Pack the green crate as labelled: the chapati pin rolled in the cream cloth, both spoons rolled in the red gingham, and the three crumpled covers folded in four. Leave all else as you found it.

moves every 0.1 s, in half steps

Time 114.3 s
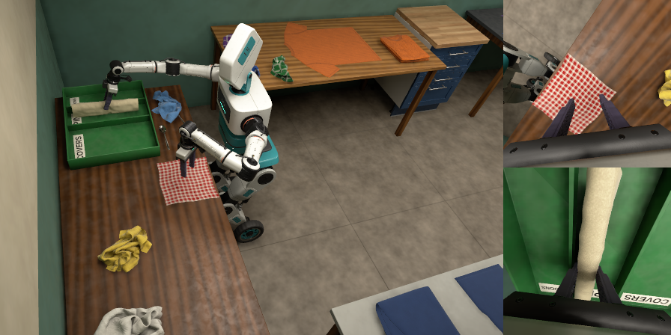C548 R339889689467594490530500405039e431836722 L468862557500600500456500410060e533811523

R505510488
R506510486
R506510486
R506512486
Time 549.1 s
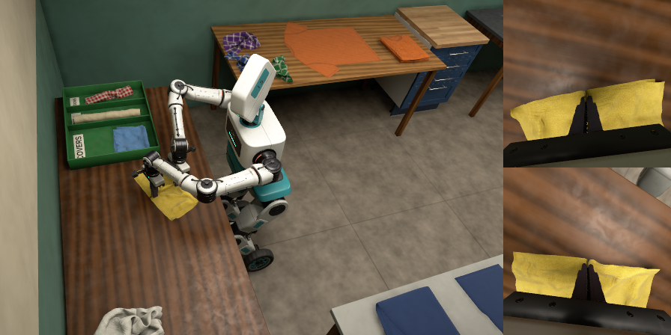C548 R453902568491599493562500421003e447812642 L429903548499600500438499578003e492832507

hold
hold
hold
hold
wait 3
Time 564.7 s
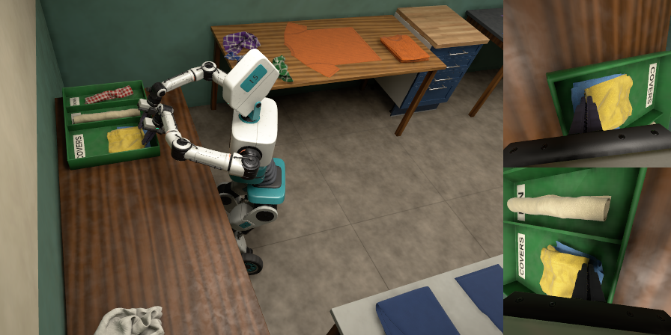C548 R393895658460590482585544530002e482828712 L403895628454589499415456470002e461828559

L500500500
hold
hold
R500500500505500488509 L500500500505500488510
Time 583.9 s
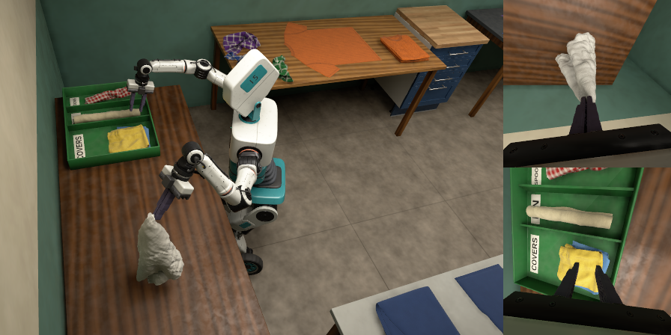C548 R390863657477597488591525532039e474812692 L452793443458581459559490420002e523800475

hold
hold
hold
hold
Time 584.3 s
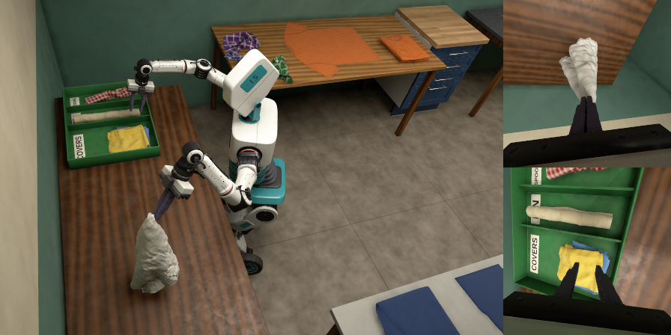C548 R390863657477597488591525532039e474812692 L452793443458581459559490420002e523800475

hold
hold
hold
hold
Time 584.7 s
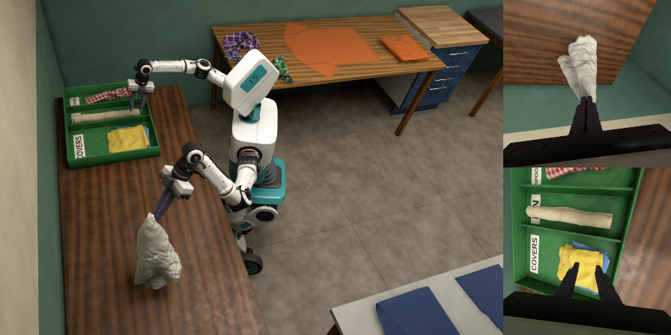C548 R390863657477597488591525532039e474812692 L452793443458581459559490420002e523800475

hold
hold
hold
hold
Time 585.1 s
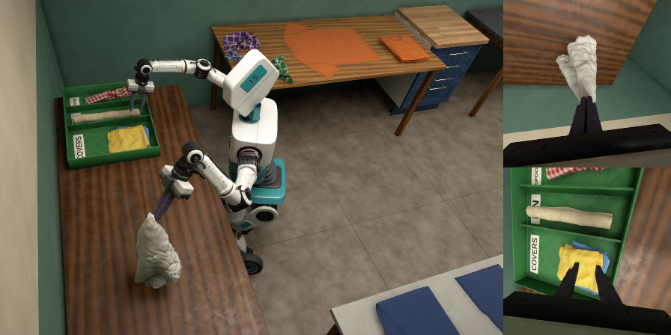C548 R390863657477597488591525532039e474812692 L452793443458581459559490420002e523800475

hold
hold
hold
hold
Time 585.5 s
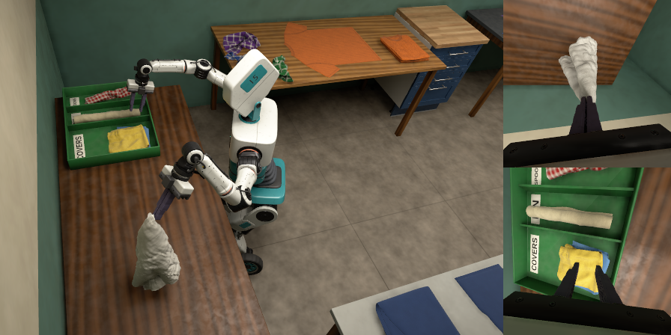C548 R390863657477597488591525532039e474812692 L452793443458581459559490420002e523800475

hold
hold
hold
hold
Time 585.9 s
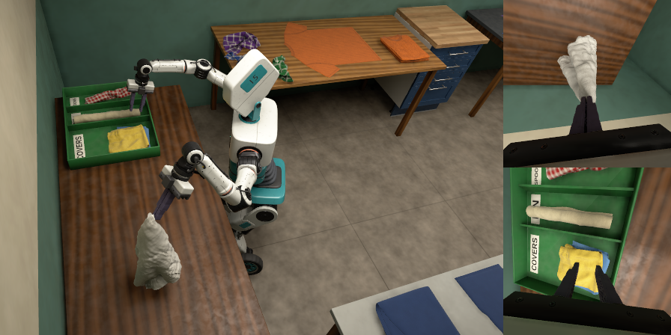C548 R390863657477597488591525532039e474812692 L452793443458581459559490420002e523800475

hold
hold
hold
hold
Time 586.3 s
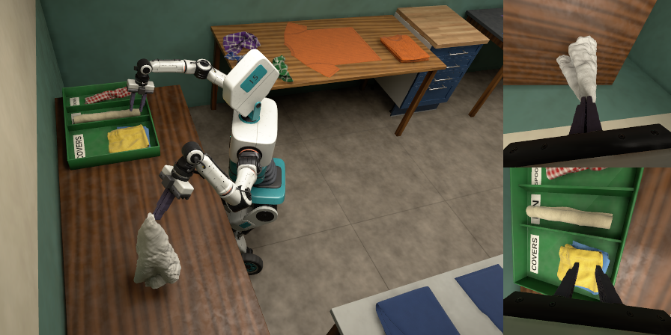C548 R390863657477597488591525532039e474812692 L452793443458581459559490420002e523800475

hold
hold
hold
hold
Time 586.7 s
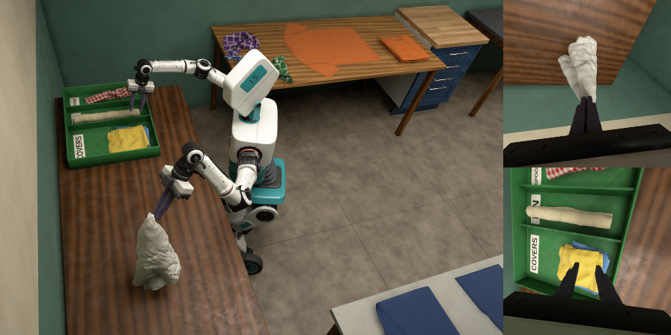C548 R390863657477597488591525532039e474812692 L452793443458581459559490420002e523800475

hold
hold
hold
hold
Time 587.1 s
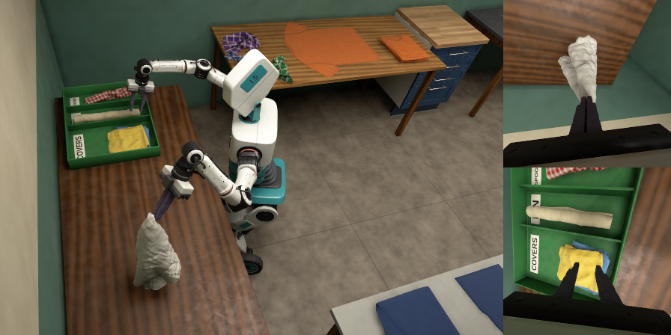C548 R390863657477597488591525532039e474812692 L452793443458581459559490420002e523800475

hold
hold
hold
hold
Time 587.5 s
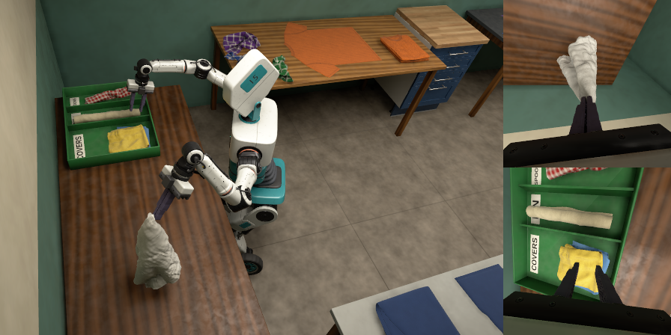C548 R390863657477597488591525532039e474812692 L452793443458581459559490420002e523800475

hold
hold
hold
hold
hold
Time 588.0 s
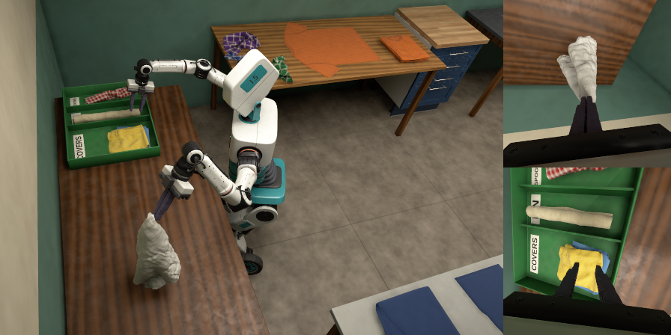C548 R390863657477597488591525532039e474812692 L452793443458581459559490420002e523800475

hold
hold
hold
hold
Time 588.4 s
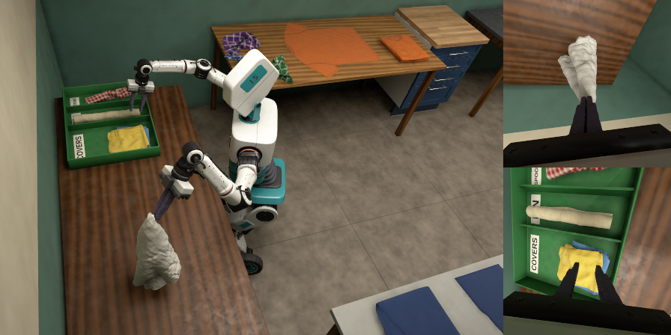C548 R390863657477597488591525532039e474812692 L452793443458581459559490420002e523800475

hold
hold
hold
hold
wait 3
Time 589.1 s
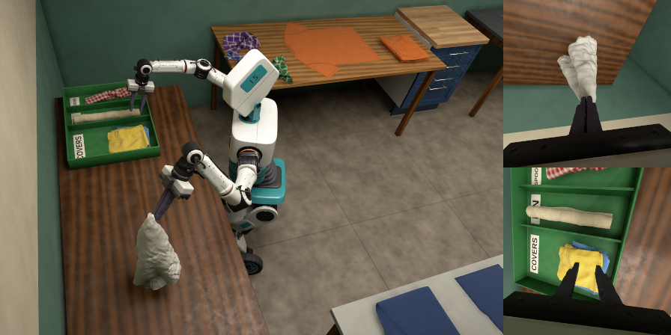C548 R390863657477597488591525532039e474812692 L452793443458581459559490420002e523800475

hold
hold
hold
hold
hold
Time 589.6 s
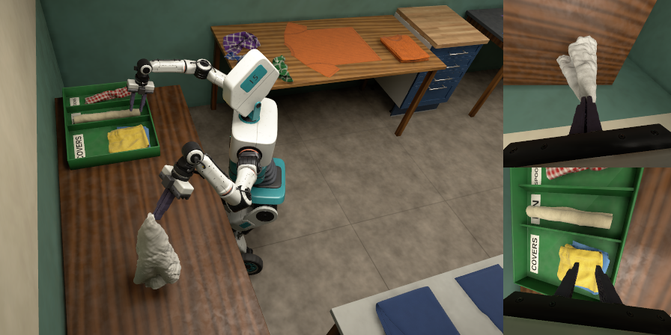C548 R390863657477597488591525532039e474812692 L452793443458581459559490420002e523800475

L491492540504500501500e504484507
L484486578507502502500e506470513
L482482591509504501500e503466518
L481486589511504503500e497468518
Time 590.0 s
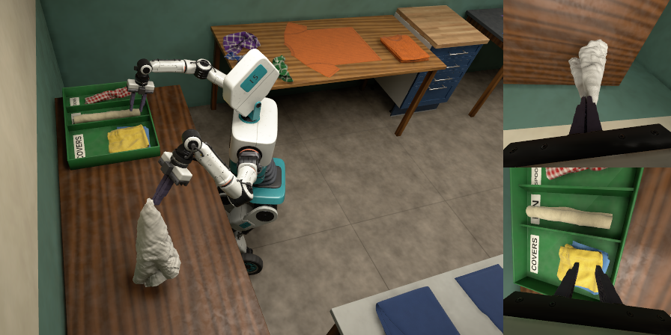C548 R390863657477597488591525532039e474812692 L449790459457582463558494419002e524794477

L481486589511502503500e493470519
L486486590511502501500e492470521
L488486590511504501500e492470523
L485484588509504501500e491470524
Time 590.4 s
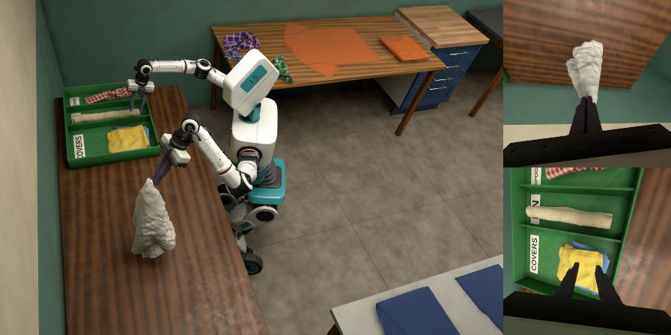C548 R390863657477597488591525532039e474812692 L446787479455584470557501418002e522788482

L483484589509502501500e485472526
L484484591511502503500e483472526
L483486589511504503500e485474527
L485486588511504501500e484472530
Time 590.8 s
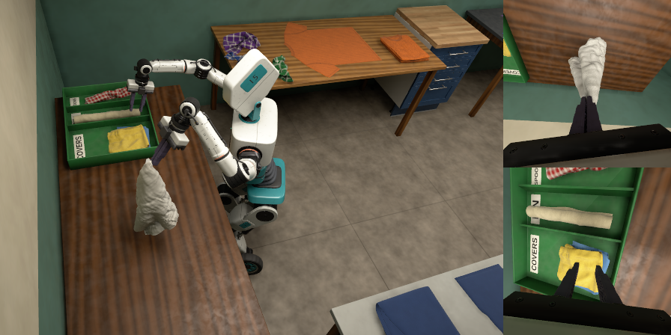C548 R390863657477597488591525532039e474812692 L442784499454586477555508417002e519781488

L485486588511502501500e481474533
L483484589509502503500e481474535
L483484589509504503500e482474537
L483484589509504503500e481474539
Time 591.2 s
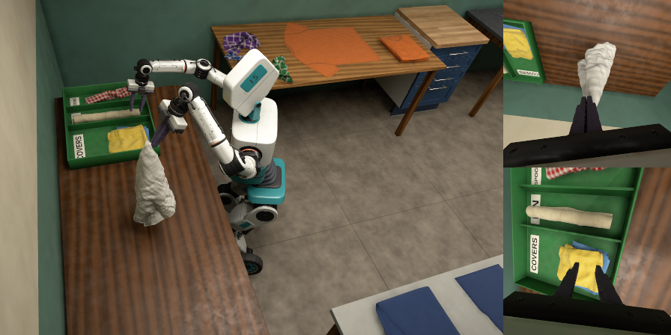C548 R390863657477597488591525532039e474812692 L438780519452586484553514417002e515775496

L485484588511502501500e479476542
L485486582511502501500e481480539
L490492551
hold
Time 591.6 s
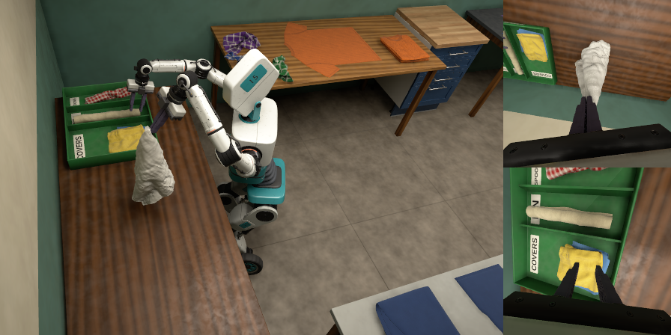C548 R390863657477597488591525532039e474812692 L436778534452587489552519417002e511770505

hold
hold
hold
hold
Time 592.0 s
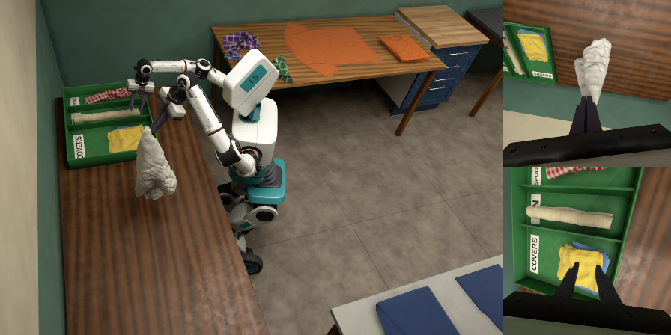C548 R390863657477597488591525532039e474812692 L436778533451587490552519417002e511770505

hold
hold
R499500498 L499500502501502502500 B500500502
R499500496 L497500503 B500500504
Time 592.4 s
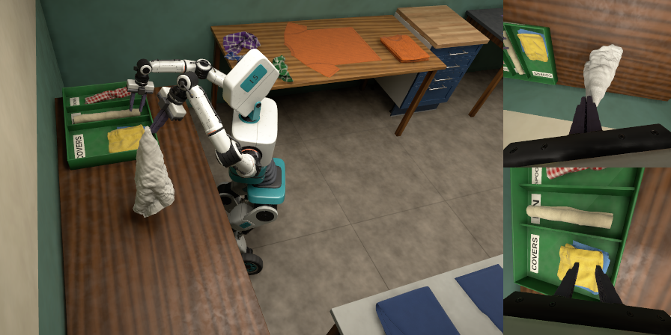C548 R389863656477597488591525533039e473812692 L436778533451586490552520417002e511771504

R498500492500498500500 L497498503 B500500506
R498500492 L496500507500502500500 B500500507
R497500490 L495500510 B500500509
R497500490500498500500 L493500512500502500500 B500500511
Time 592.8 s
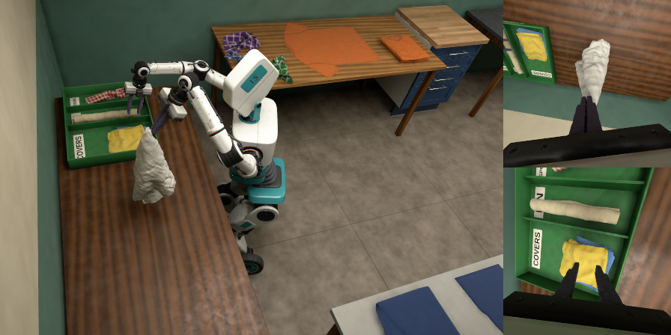C548 R387863650478597487590525536039e471812688 L437778532451586489553519417002e512770504

R496500489 L490500516500504500500 B500500514
R496500489500498500500 L489500518500504500500 B500500515
R497500490 L487500519500504500500 B500500516
R498500494 L486500523500506500500 B500500518
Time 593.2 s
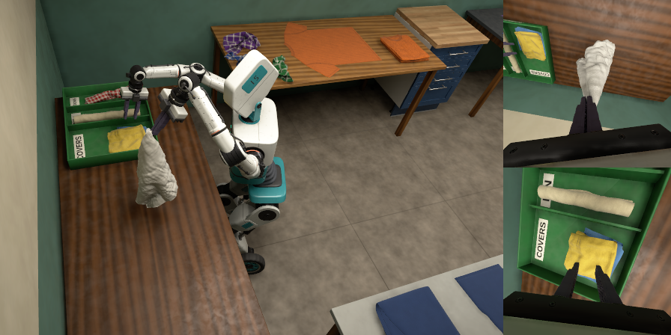C548 R385863640479597486587525541039e466812682 L438778530452587488554519418002e515770505

R500500492501498502500 L483500526500508500500 B500500520
R500500492 L482498529501508502500 B500500520
R498500494 L482500531502508501500 B500500521
R498500494 L481500533500508500500 B500500522
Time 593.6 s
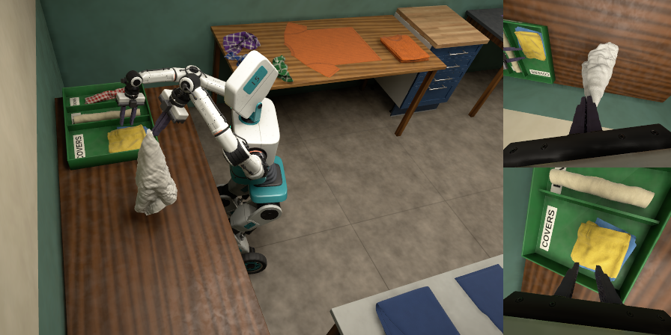C548 R383863628479597485584526548039e461812676 L438778529451587489554520418002e518769506

R500500494499498498500 L479500534500508500500 B500500523
R499500496 L477500534500508500500e487492525 B500500523
R499500498 L477500534501508502500 B500500523
L478498538501510502500 B500500523
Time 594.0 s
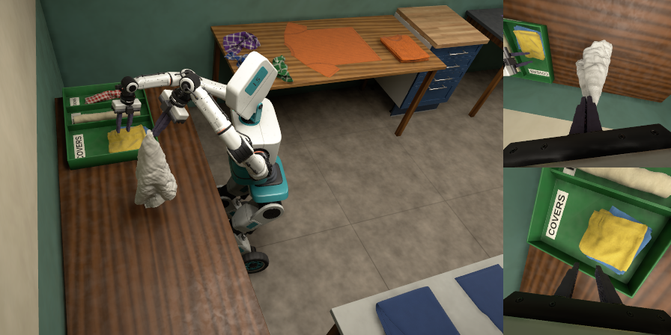C548 R381863614481597483580525554039e456813667 L439778529451586488555519419002e521768508

L478500538500510500500 B500500523
L476500537500508500500 B500500523
L476500537500508500500 B500500522
R501500502 L478500536501510502500 B500500521
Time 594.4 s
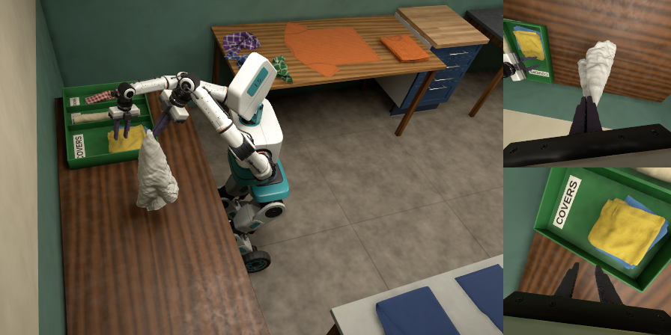C548 R381863602482597482576525560039e452813660 L439778529452587488555519418002e523768512

R499500504 L477500534501510502500 B500500520
R499500504 L479498534500508500500 B500500519
R499500504498502501500 L481500533500508500500 B500500518
R500500506 L480500531500508500500 B500500517
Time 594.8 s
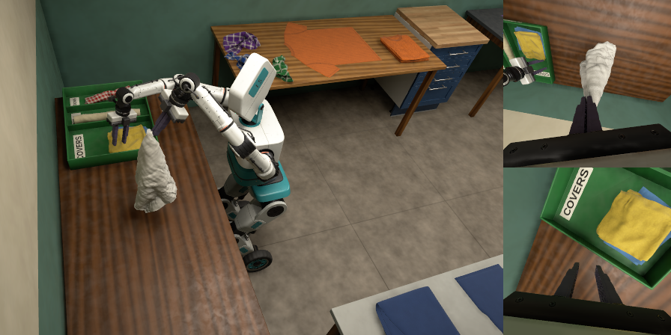C548 R381863593483597480573526563039e449813655 L438778530451587488554519418002e524768514

R500500508 L481498527500506500500 B500500515
R500500506 L483500526500506500500e490496522 B500500513
R499500509500502500500 L485500526501506502500 B500500512
R499500511 L487498521501506502500 B500500510
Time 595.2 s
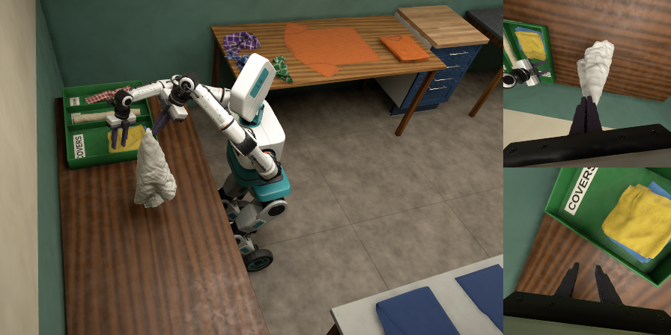C548 R382863588484597480571526566039e446813653 L438778531451586489553519418002e525767518

R499500511500502500500 L489500518 B500500507
R499500511500502500500 L491502517500504500500 B500500505
R499498511 L492500515 B500500504
R499498509500502500500 L494498508500502500500
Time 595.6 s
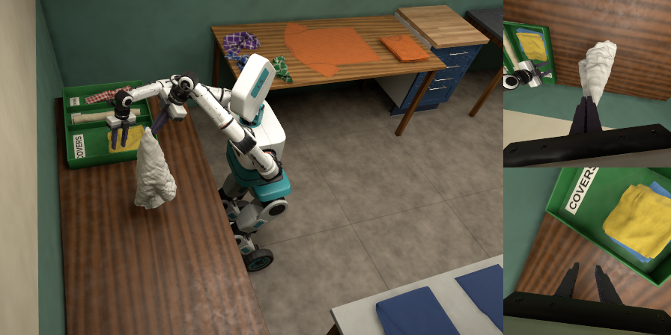C548 R382863588484597480570526566039e445813653 L437778532451586489552519417002e524768520

R499500509 L495500506
R499502509 L495500506500502500500
R500500506 L497500505
hold
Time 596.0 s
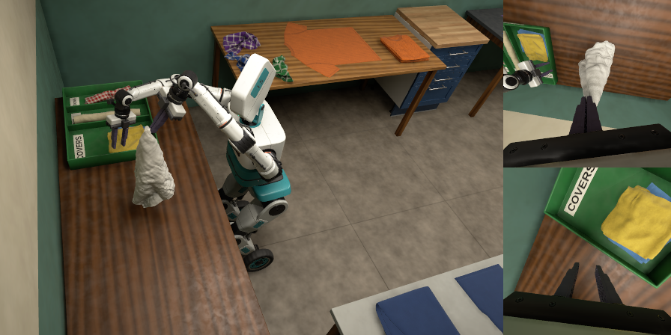C548 R381863590484597480571526566039e445813655 L436778533451587490551519416002e523768521

hold
hold
hold
hold
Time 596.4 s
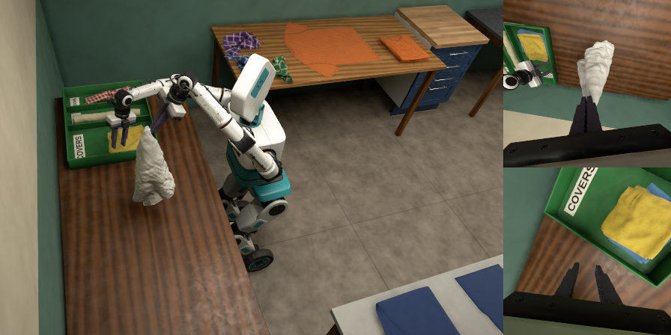C548 R381863590484597480571526566039e445813655 L436778533451587490551519416002e523768521

hold
hold
R516498499491504490504
R533494498480508481508
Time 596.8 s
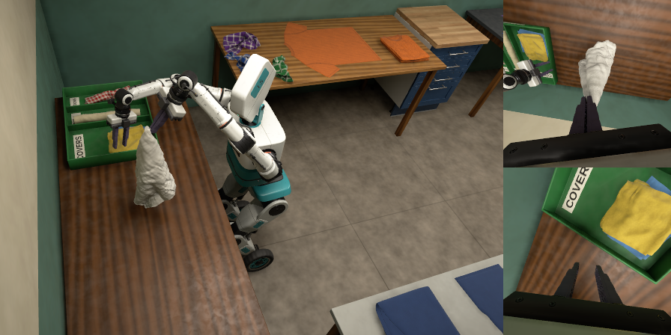C548 R384863589488596475574526563039e445813656 L436778533451587490551519416002e523768521

R537492499477510478500
R539492498477508478512
R539490497478508477500
R539490497478510477515
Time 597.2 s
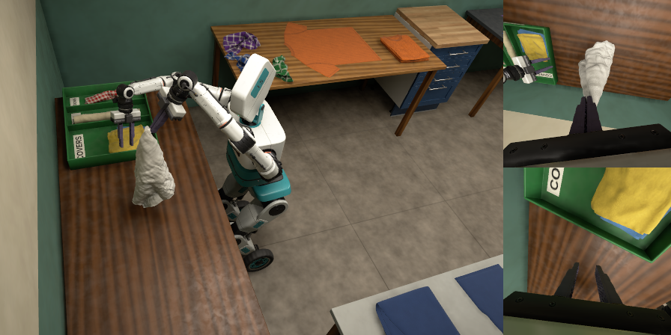C548 R393860589501591459582523553039e445817665 L436778533451587490551519416002e523768521

R539490497476510476500
R537490497476508476513
R537490497477508478500
R537488497477508478504e510516545
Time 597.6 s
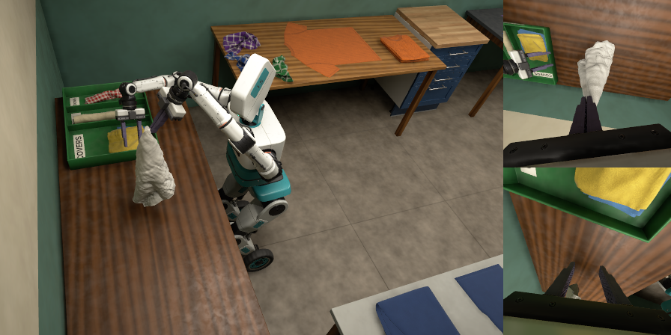C548 R401858588512581443589517543063e446822675 L436778533451587490551519416002e523768521

R537486499478508477500e511518543
R535486500478508477503e510524539
R535488498477510478500
R535486498477510478504
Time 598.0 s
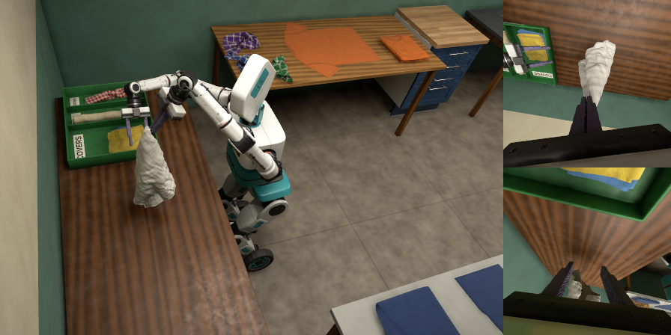C548 R409855588520567428594508534070e448827684 L436778533451587490551519416002e523768521

R535486500478508477500
R531486499478508477500
R518492499485504486500
R506498500
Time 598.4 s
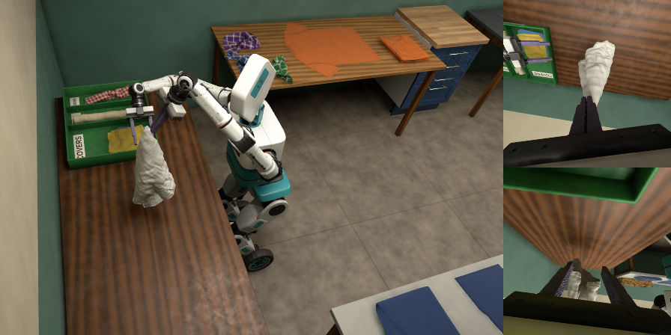C548 R414853588525554420596500529070e451832692 L436778534451587490551519416002e523768521

hold
hold
hold
hold
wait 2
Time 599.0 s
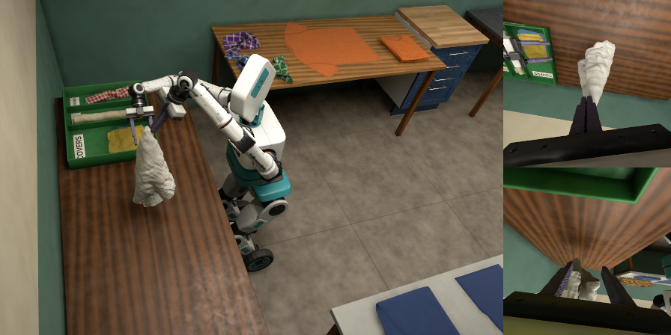C548 R414853588525554420596500530070e451833692 L436778533451587490551519416002e523768521

R506512479500500500503
R512526459498498499505
R514530450
R515528452496498499508
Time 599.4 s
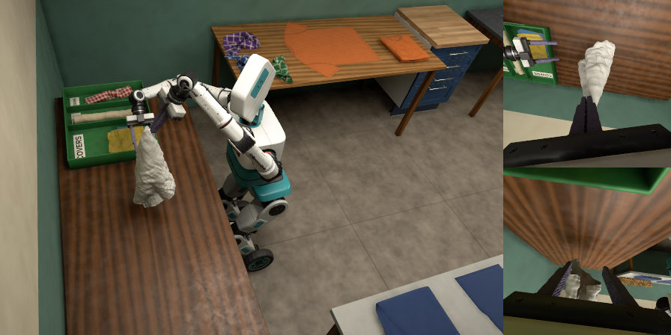C548 R417858579526553419595500531078e450835688 L436778533451587490551519416002e523768521

R515528452e491512478
R513528452498498499500e490506474
R513526452498498499500
R514526456496498499500
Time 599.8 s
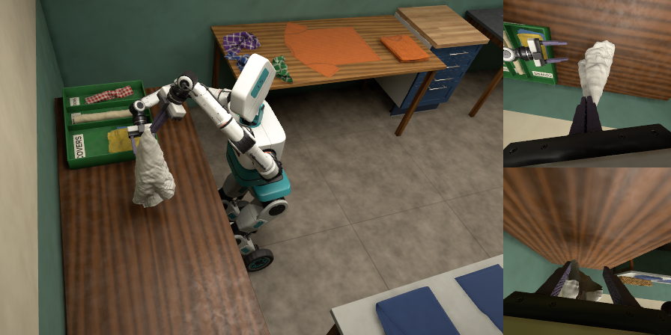C548 R420864568528551419594500533078e448838682 L436778533451587490551519416002e523768521

R508516472
R501504491500500500503
R500500500
hold
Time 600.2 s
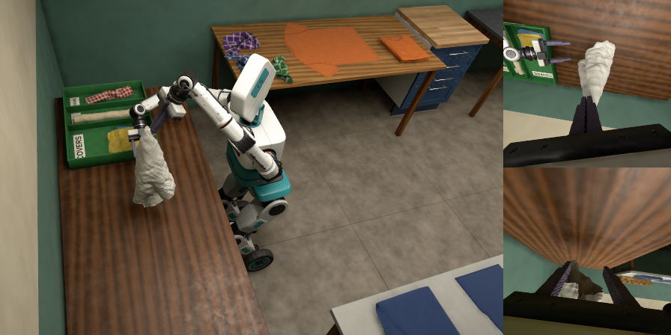C548 R421865566529550418594500533081e447839680 L436778533451587490551519416002e523768521

hold
hold
hold
R506496500494506500500 L498496501507488502500
R513490500489512499497 L496492499514476504500
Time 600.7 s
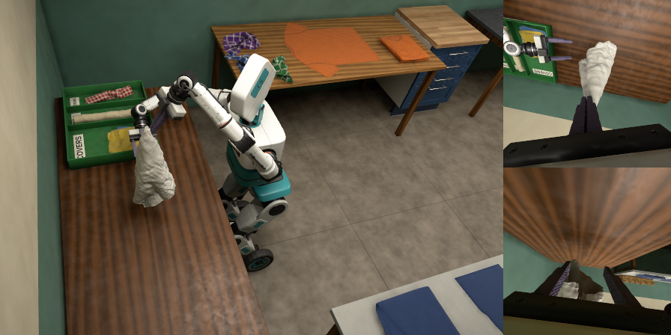C548 R422865566526548416595501530081e448840682 L435777533451586490556523421002e523768521

R516488499487514500500 L496490501516472505500
R516488499487512500500 L498492499516472505500
R516490499487512500500 L497490497518472505500
R515488500487512500500 L496490499518472505500
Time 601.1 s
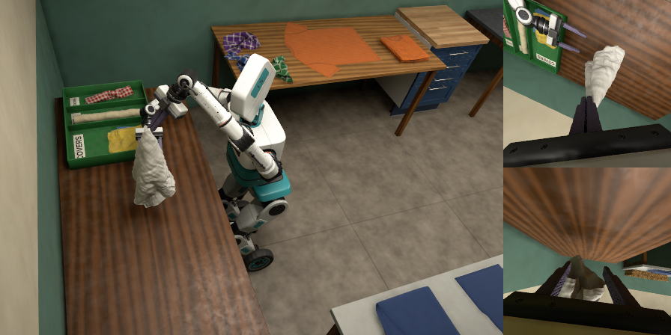C548 R425862566517539410598503520078e451842690 L435775533450586491571535438002e522768523

R515488500487512498500 L496492501516472505500
R515488502487512498500 L496492499516472505500
R517490501487512500500 L495490497516474505500
R516490499487512500497 L496490499516474505500
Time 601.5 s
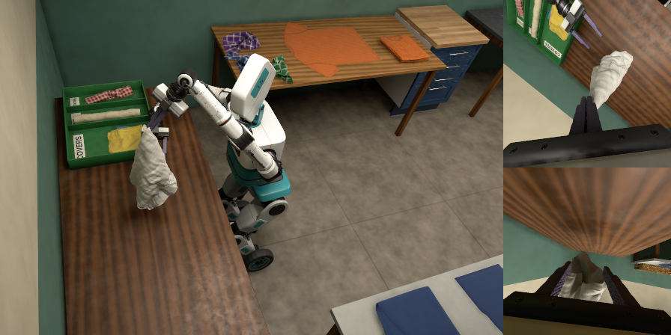C548 R429860566508530405599504510075e455844696 L434773533448585491580544459002e521768525

R515490500487512500500 L496490499516472505500
R515488502487512500500 L496490499516472505500
R515488502489512499500 L496490499516472505500
R515488500489514499500 L497492497516472505500
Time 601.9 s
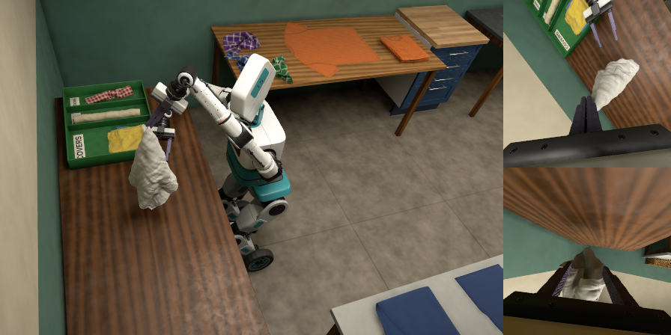C548 R432857566499521402600504500075e459845701 L433771533447584490584551484002e520768527

R515488500487514500500 L497492497516472505500
R515490502487512498497 L496490499516472505500
R515490502487512498500 L496490499516472505500
R515490502487512500496 L496492499516474505500
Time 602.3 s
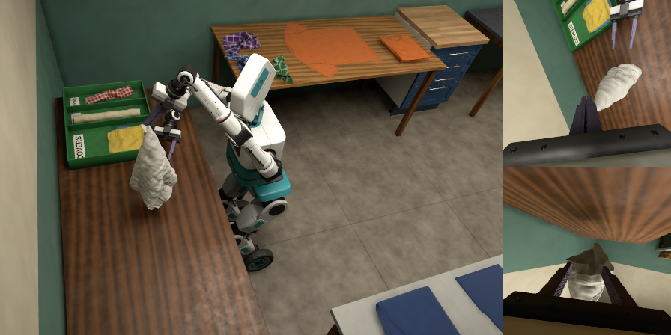C548 R435855566489511401599502489071e461844705 L432769532446583490583555509002e519768530

R517488501487512500500 L498492499518474505500
R515488502487512500500 L496490499518472505500
R515486502487512500500 L496490499516472504500
R515490502489512499500 L496492499514474504500
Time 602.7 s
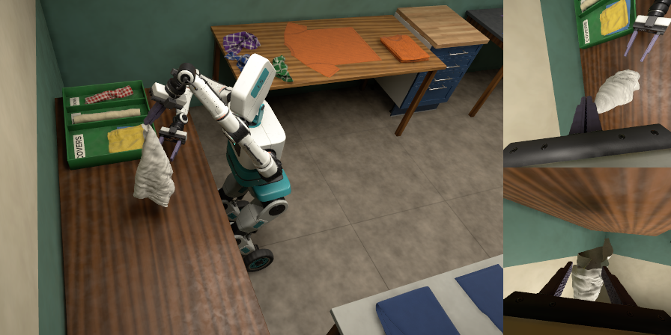C548 R439852567480502402598501480071e461838706 L431767532445583489577555533002e517769535

R509494501 L498496499509484503500
R502498501498502501500
R500500500
hold
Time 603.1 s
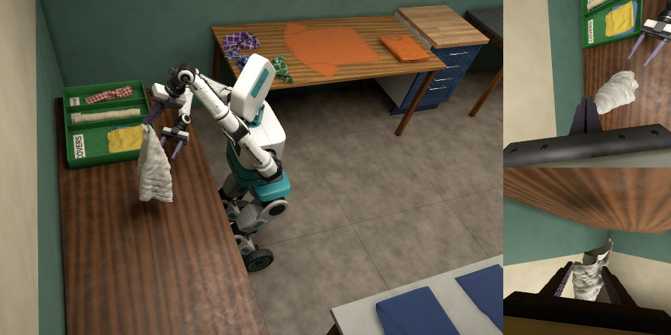C548 R440852567477500403597500477071e461837706 L431767532445583489575555538002e516769536

hold
hold
hold
hold
